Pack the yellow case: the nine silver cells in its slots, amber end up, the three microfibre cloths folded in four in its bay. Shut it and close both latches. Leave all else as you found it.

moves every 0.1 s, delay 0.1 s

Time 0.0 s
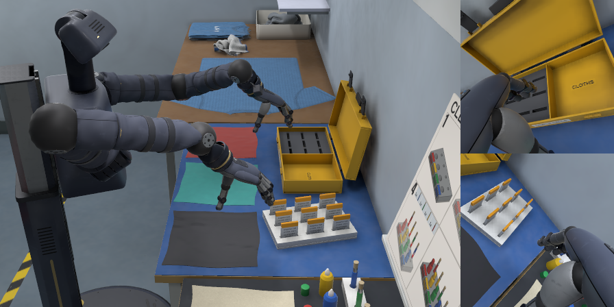C529 R506681527500600500596500530096t515488623i521606624m504606625r487607622l472604602e418608480 L535690647500600500405500470096t515512623i521394624m504394625r487393622l472396602e460674693

hold
B505500500
B518500500
B534500500
B546500501
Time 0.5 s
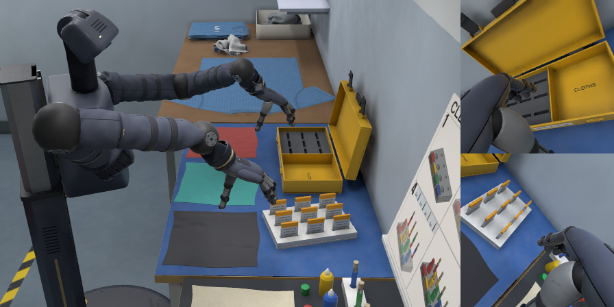C529 R512681529501600500596499530096t515488623i521606624m504606625r487607622l472604602e425608482 L541689649501600500405501470096t515512623i521394624m504394625r487393622l472396602e467674696

B550500501
B546500501
B536500501
B520500500
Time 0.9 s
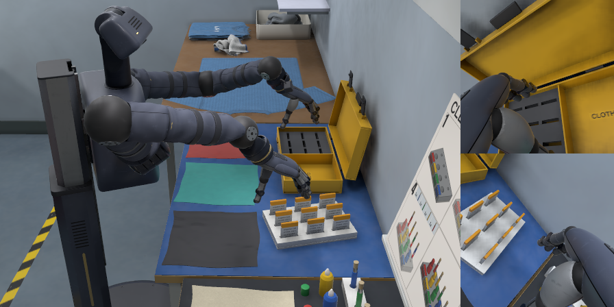C529 R533682535500600500595500530096t515488623i521606624m504606625r487607622l472604602e444608488 L561691655500600500405500470096t515512623i521394624m504394625r487393622l472396602e485674702

hold
hold
hold
hold
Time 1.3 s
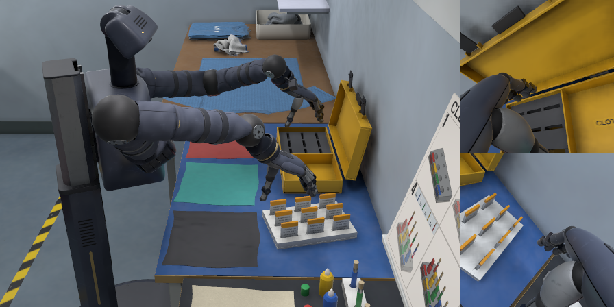C529 R533681535500600500595500530096t515488623i521606624m504606625r487607622l472604602e445608488 L561690655500600500405500470096t515512623i521394624m504394625r487393622l472396602e487674702

hold
hold
hold
hold
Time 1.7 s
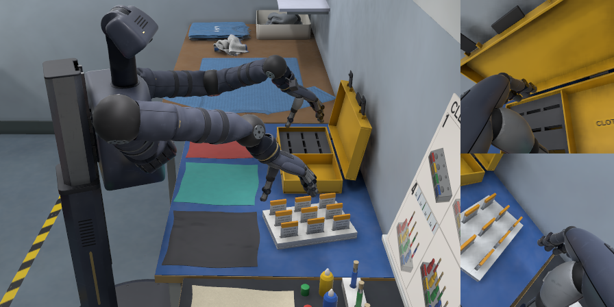C529 R533681536500600500595500530096t515488623i521606624m504606625r487607622l472604602e445608488 L562690655500600500405500470096t515512623i521394624m504394625r487393622l472396602e487674702

hold
hold
B500500496
B500500486
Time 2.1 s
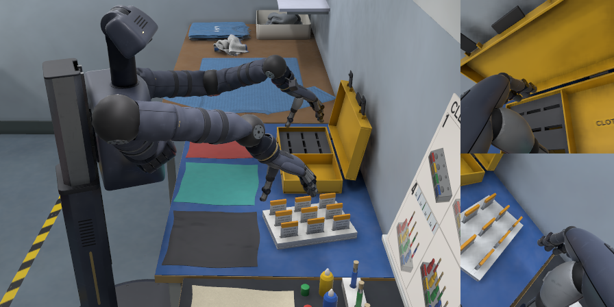C529 R533681535500600500596500530096t515488623i521606624m504606625r487607622l472604602e445608488 L562690655500600500405500470096t515512623i521394624m504394625r487393622l472396602e487674702

B500500472
R499500498 L500500498 B500500458
B500500446
L500500498 B500500437
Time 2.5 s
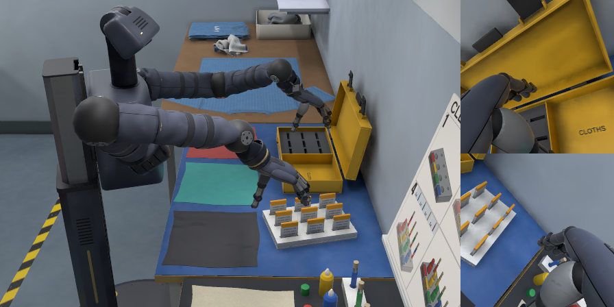C529 R525681522500600500598500518096t515488623i521606624m504606625r487607622l472604602e431608486 L567690638500600500402500481096t515512623i521394624m504394625r487393622l472396602e498674693

L500499499 B500500431
L500499499 B500500427
B500500425
R499500499 B500500426
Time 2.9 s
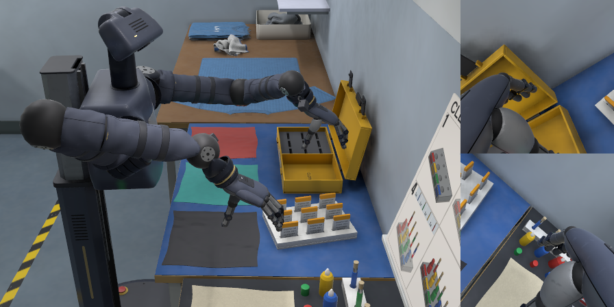C529 R505681501500600500600500497096t515488623i521606624m504606625r487607622l472604602e406608485 L571690604500600500400500503096t515512623i521394624m504394625r487393622l472396602e515674673

B500500431
B500500438
B500500448
R501500502 B500500459
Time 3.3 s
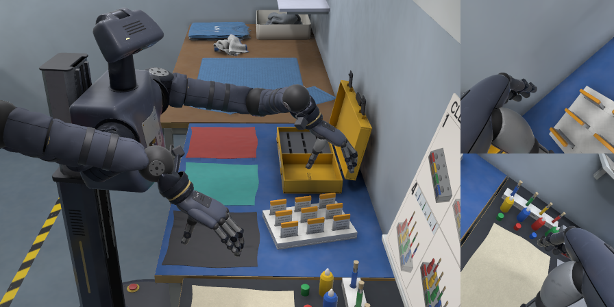C529 R482682485500600500597500477096t515488623i521606624m504606625r487607622l472604602e384608489 L568690573500600500403500523096t515512623i521394624m504394625r487393622l472396602e527674653

L500500502 B500500473
R501500501 B500500487
R502499501 L501500503
hold
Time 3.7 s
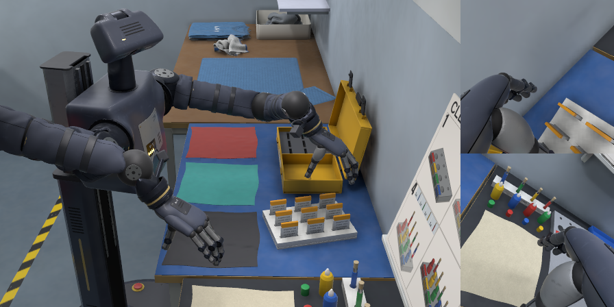C529 R478682483500600500596500473096t515488623i521606624m504606625r487607622l472604602e379608491 L567690568500600500404500527096t515512623i521394624m504394625r487393622l472396602e529674648

hold
hold
hold
hold
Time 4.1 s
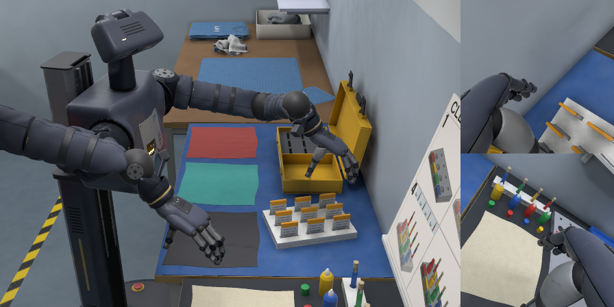C529 R478681483500600500596500473096t515488623i521606624m504606625r487607622l472604602e379608491 L567690568500600500404500527096t515512623i521394624m504394625r487393622l472396602e529674648

Lr500504501
Li501500500m501500500r500524499l501512505
Li502500500m502500500r501558481l504543504
Li502500500r502560455l507563481
Lr503539450l505551456
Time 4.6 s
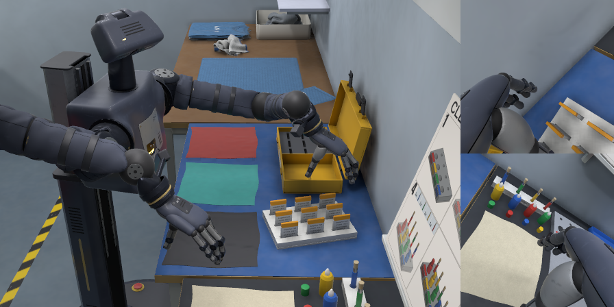C529 R478681483500600500596500473096t515488623i521606624m504606625r487607622l472604602e379608491 L567690568500600500404500527096t515512623i523395624m506394625r488449603l476439605e529674648

Ll503523458
Li501500500l500502475
Ll500499492
L499500500500501500500t500495501i500509501m500506500r500499496l501499496
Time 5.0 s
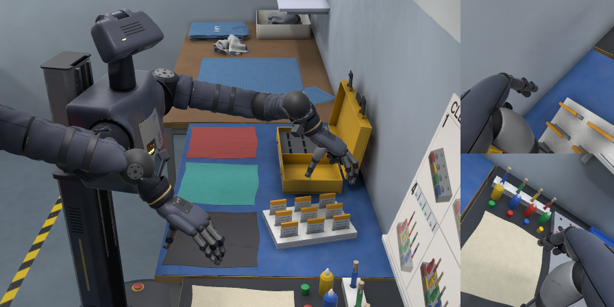C529 R478681483500600500596500473096t515488623i521606624m504606625r487607622l472604602e379608491 L567690568500600500404500527096t515512623i524395624m506394625r490461570l478461563e529674648

L497501501500503500500t500488501i500515501m500512500
L495502502500505500500i500514501m500512500
L493503503500507500500t500487500i500511500m500512500
L490504503500509500500t500487500i500511500m500512500
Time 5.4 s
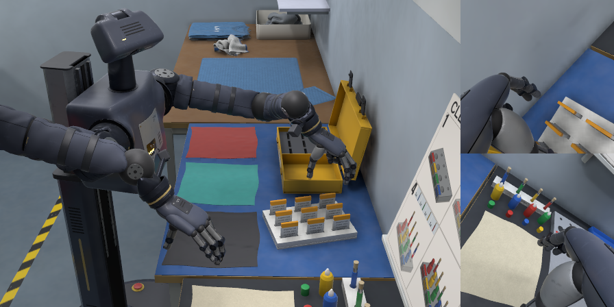C529 R478681483500600500596500473096t515488623i521606624m504606625r487607622l472604602e379608491 L566691569500600500405500532079t515501624i524409626m506406625r490460567l479461560e529675650

L488505504500511500500t500486500i500511500m500512500
L487505505500512500500t500487500i500511500m500512500
L487505505500513500500t500489500i500512500m500512500
L487505504500513501500t500490500i500507500m500512500
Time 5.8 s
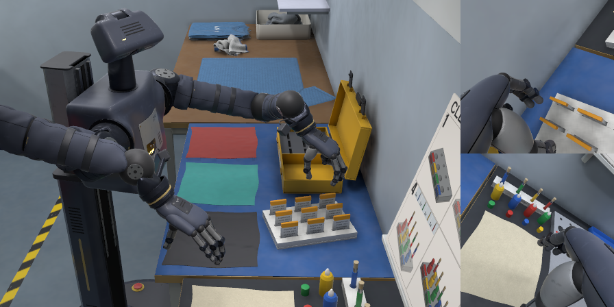C529 R478681483500600500596500473096t515488623i521606624m504606625r487607622l472604602e379608491 L561693571501600500412500547049t515485624i524423626m506420625r490460567l479461560e528678656

L487504504500513501500t500491500i500506500m500505500
L486505504500513500500t500498500i500504500m500505500
L486505505500513500500t500497500i500503500
L487505505500513500500t500497499i500503499m500503499r500500499l500500499
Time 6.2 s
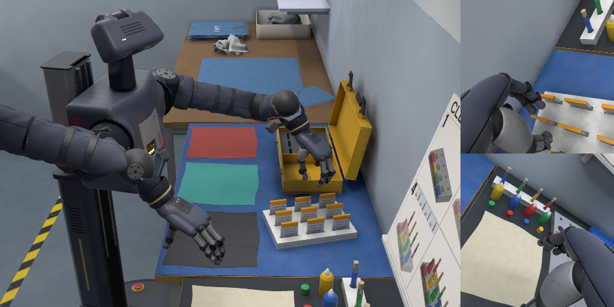C529 R478681483500600500596500473096t515488623i521606624m504606625r487607622l472604602e379608491 L555695573501600501423500563032t515477624i524431626m506429625r490460567l479461560e527681662

L487505505500512500500t499500500i500500499m500501500
L487505504499512501500t500497499i500502499m500502499
L487505504500513501500t501490498i499505499m500505499r500500497l500500498
L487505505500513500500t502483495i499508498m500508497l500500497
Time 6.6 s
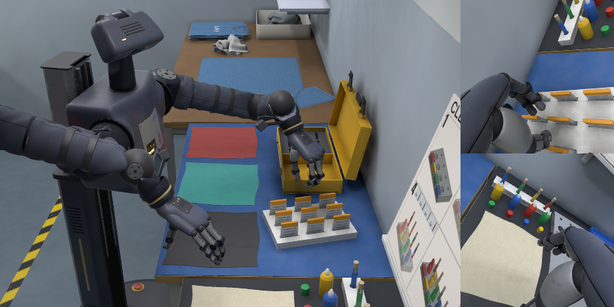C529 R478681483500600500596500473096t515488623i521606624m504606625r487607622l472604602e379608491 L550697575500600500436500577027t515474624i524433625m506432625r490460566l479461559e526683667

L487505505500513500500t500502501i500498501m501498501r500500499l501500500
L487505505500513500500r500500502l500500502
L486506504500513500500m500495502l500500502
L487506504500512501500l500500502
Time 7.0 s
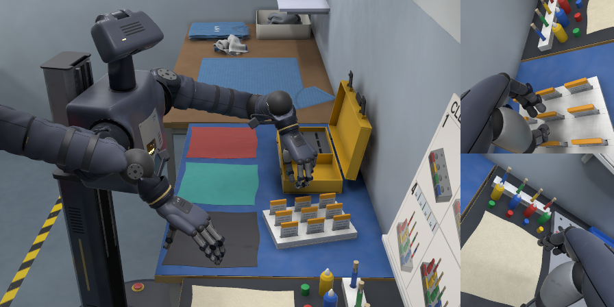C529 R478681483500600500596500473096t515488623i521606624m504606625r487607622l472604602e379608491 L543700577501600500454500589026t515473624i523433625m507432625r490460565l479461559e524685671

L487506504500512501500l500500501
L487507505500513500500
L487508505500513500500
L488510504500512500500
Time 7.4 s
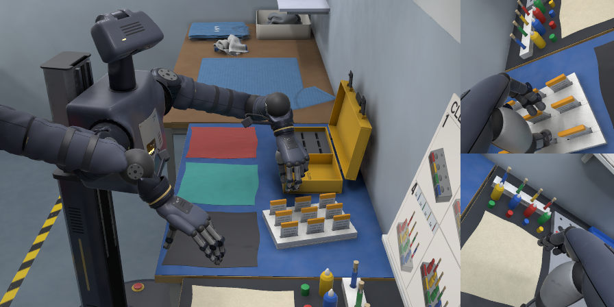C529 R478681483500600500596500473096t515488623i521606624m504606625r487607622l472604602e379608491 L538702579500600500470500595027t515474624i523432625m506432625r490460566l479461560e522687675

L490515503500509501500
L493519502500506501500e494507509
L497517501500503500500
L499512501
